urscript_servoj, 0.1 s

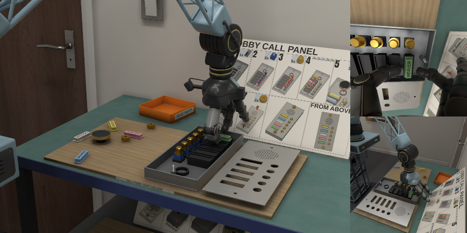R joints 39 44 17 96 -16 36 -14, 714 -324 47, 10 0 -99, 99 -1 10, 34, tips 0 -29 159, 30 119 162, 0 28 160, -30 118 163. Torso joints 529. Camera -432 -747 557, 84 41 -35, 44 -90 1
servoj([0.6858, 0.7723, 0.2938, 1.6839, -0.2731, 0.6306, -0.2527])
rq_move(197)
set_thumb([0.000, -0.029, 0.159])
set_index([0.030, 0.119, 0.162])
set_middle([0.000, 0.028, 0.160])
set_ring([-0.030, 0.118, 0.163])
set_torso([0.529])

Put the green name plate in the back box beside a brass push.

rq_move(162)
set_thumb([0.000, -0.041, 0.164])
set_index([0.030, 0.123, 0.158])
set_middle([0.000, 0.040, 0.167])
set_ring([-0.030, 0.123, 0.159])
